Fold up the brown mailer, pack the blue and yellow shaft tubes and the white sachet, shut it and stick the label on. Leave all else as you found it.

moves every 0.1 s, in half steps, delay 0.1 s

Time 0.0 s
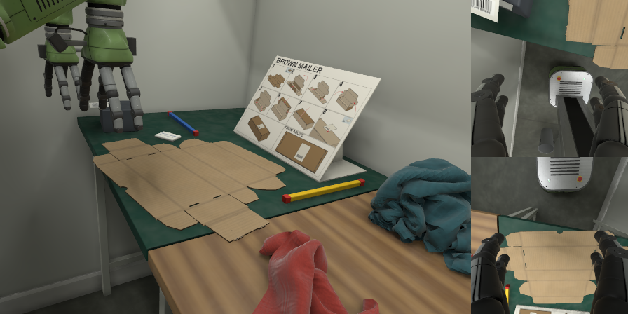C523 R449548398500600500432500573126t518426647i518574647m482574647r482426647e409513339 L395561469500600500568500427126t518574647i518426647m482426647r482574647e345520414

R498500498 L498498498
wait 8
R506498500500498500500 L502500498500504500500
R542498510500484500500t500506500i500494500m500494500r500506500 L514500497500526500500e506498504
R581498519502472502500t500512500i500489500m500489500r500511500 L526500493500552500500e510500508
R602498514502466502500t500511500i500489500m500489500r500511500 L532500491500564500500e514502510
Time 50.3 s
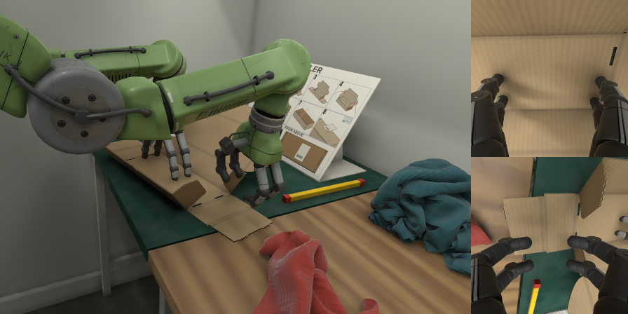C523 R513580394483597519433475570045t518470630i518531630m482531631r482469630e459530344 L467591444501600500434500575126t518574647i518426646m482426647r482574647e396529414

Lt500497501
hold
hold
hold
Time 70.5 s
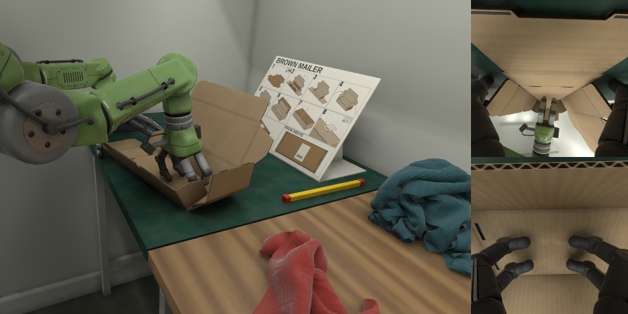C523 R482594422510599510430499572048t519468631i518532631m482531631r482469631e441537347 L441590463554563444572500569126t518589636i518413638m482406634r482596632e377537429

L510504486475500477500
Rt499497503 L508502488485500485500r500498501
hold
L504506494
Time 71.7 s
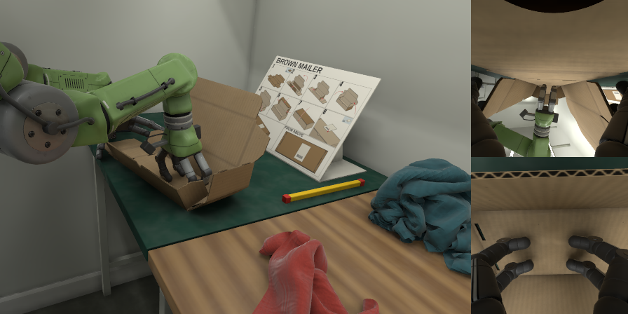C523 R482594422510599510431499572048t518468631i518532631m482531631r482469631e441537347 L445589460561548437572500569126t518595632i518404633m482404632r482596632e378536432

Rt500499502i500511506
Lm500499500
Rt501499502 L506502496
hold
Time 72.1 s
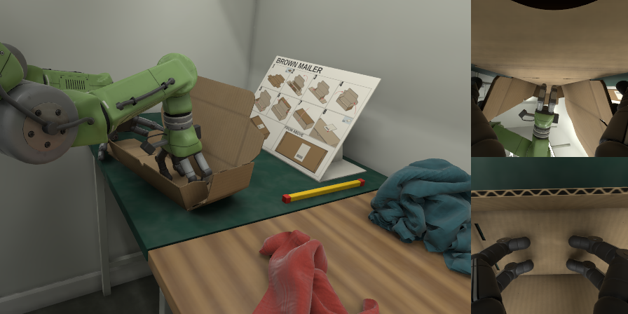C523 R482594422510599510431499572048t518468631i518532631m482531631r482469631e441537347 L447589458561548437572500569126t518595632i518404633m482404632r482596632e378537431

Lm500502501r500499501
Rt500500502i500510506 L506502496m500503502
L512502490m500504502
L519502483500502498500r500498501
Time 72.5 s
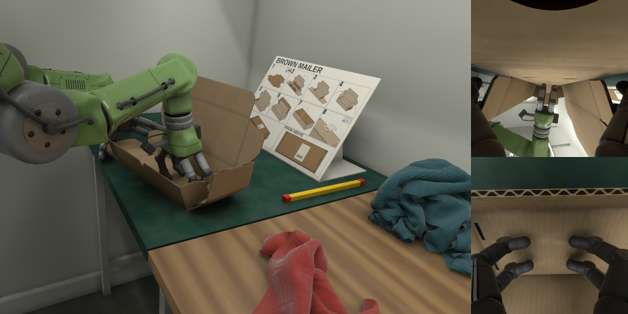C523 R482594422510599510430499572048t519468631i518532631m482531631r482469631e441537347 L447588458561548437572500569126t518595632i518404633m482403632r482597632e378537431

L523504477
Rt500501502i500509506 L523504479
L517504485500500500500
hold
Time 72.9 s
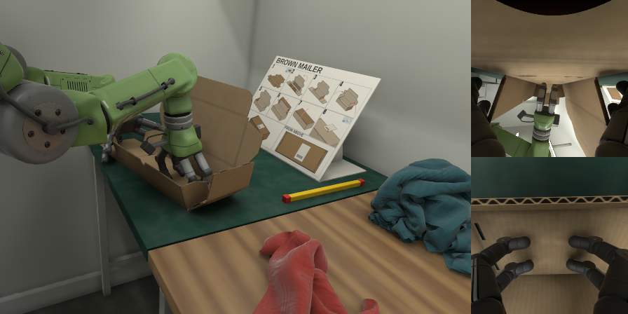C523 R482594422510599510430499572048t519468631i518532631m482531631r482469631e441537347 L451588454561547436573500569126t518596632i518404632m482406633r482595633e379537429

Rt499501502 Lm500499499
hold
Ri500508505 Lt500496503i500505504m500506504r500494504
L506504496500500500500t500495503i500508505m500508505r500492505
Lr500492505
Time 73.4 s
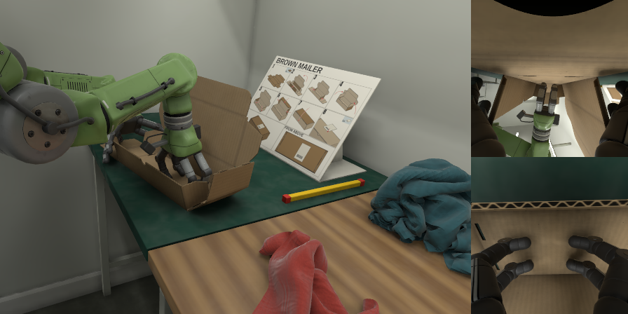C523 R482594422510599510431499572047t518469631i518532631m482531631r482469631e441537347 L451588454561546436572500569126t518594633i518406634m482406634r482594633e379537429

L504502496498500500500i500503502m500508505
Ri500507505 Lr500494504
Rt500501501 L504504498i500499499
L502504498498500498500m500503502
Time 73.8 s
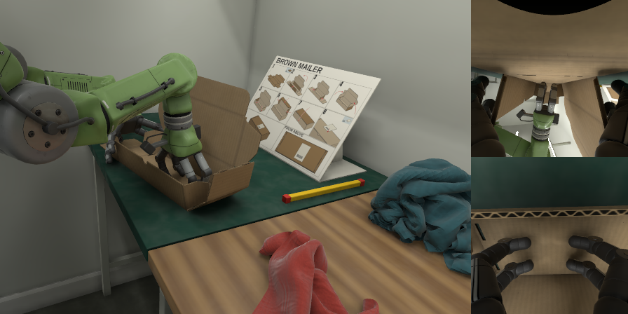C523 R482594422510599510431500572047t518469631i518532631m482531631r482469631e441537347 L451588454561546436572500569126t518590635i518410637m482411637r482590636e379537429

Rt501501501 L502502498
Ri500506505 Lr500498501
L502502500
Rt500500502 L500502500496500498500t500499501i500501501
Ri500505506 L500502502
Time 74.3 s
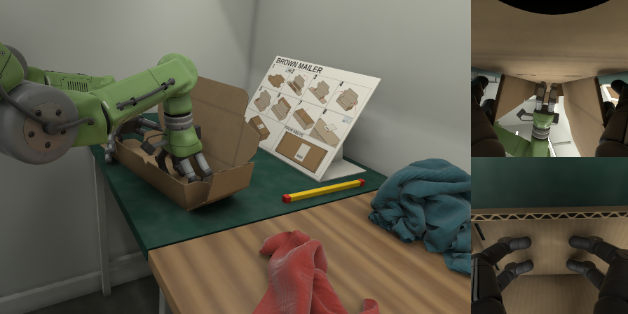C523 R482594422510599510430499572047t519470631i518533630m482531631r482469631e441537347 L451588454562546436572500569126t518590635i518410636m482412637r482589637e379537429

Lt500496503i500504502m500505502r500495502
Lt500496503i500505502m500506503r500494503
hold
Ri500504506 Lt500498502
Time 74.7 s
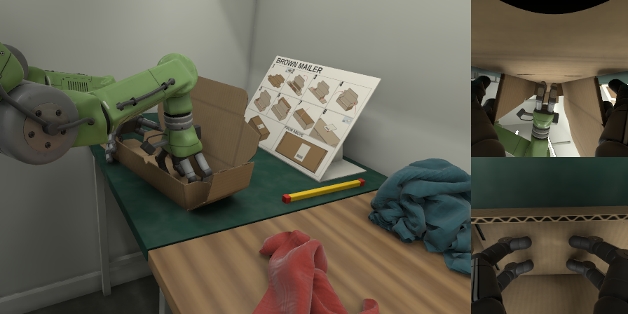C523 R482594422510599510431499572047t519470631i518533631m482531631r482469631e441537347 L451588455562545436572500569126t518588637i518413638m482415638r482586638e379537430

Ri500504505 Li500502501m500504502r500497502
hold
Ri500504505 Lt500498501i500502502m500505503r500496503
Ri500503505
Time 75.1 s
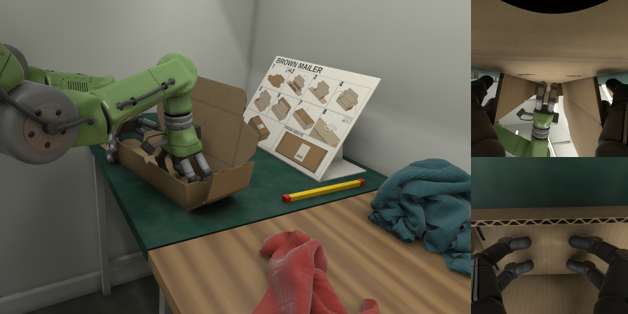C523 R482594422510599510431499572047t519470631i518532631m482531631r482469631e441537347 L451588455562545436572500569126t518586639i518415639m482417639r482584639e379537430

hold
Li500502501r500496502
hold
Ri500503505 L500504500
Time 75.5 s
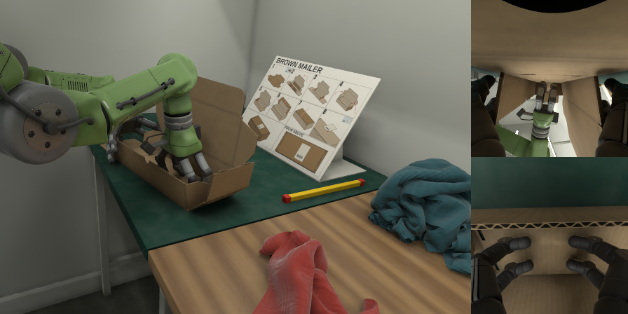C523 R482594422510599510431499572047t519469631i518532631m482531631r482469631e441537347 L451588455562545436572500569126t518584640i518417640m482418641r482583640e379537430

L498504502
L494504504
Rt499500502i500502505 L492502506t500498502i500504502m500505503r500495503
L490502508
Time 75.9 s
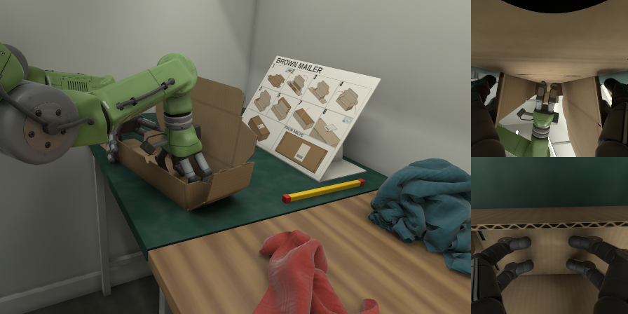C523 R482594422510599510431499572047t519470631i518532631m482531631r482469631e441537347 L450588455561545436572500569126t518584640i518418640m482419641r482582641e379537430

L490502508t500497502i500504503m500504503r500495503
L492502506t500495502i500506503m500506503r500493503
L496502502498500498500t500494503i500507504m500508504r500492504
L500502500t500492504i500510504m500511504r500488505
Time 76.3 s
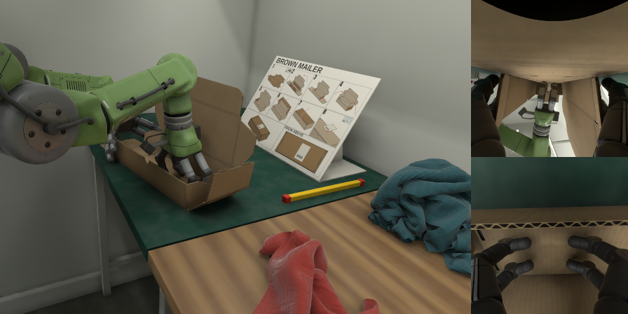C523 R482594422510599510431499572046t518470631i518532631m482531631r482469631e441537347 L448588456562545435572500569126t518581642i518422643m482423644r482578643e378537431

Rt500499502 Lt500487506i500515506m500517506r500483507
Ri500502504 Lt500487506i500515506m500517506r500482507
Lt500488504i500515505m500517505r500481506
Rt501500501 Lt500490503i500513504m500516504r500482505
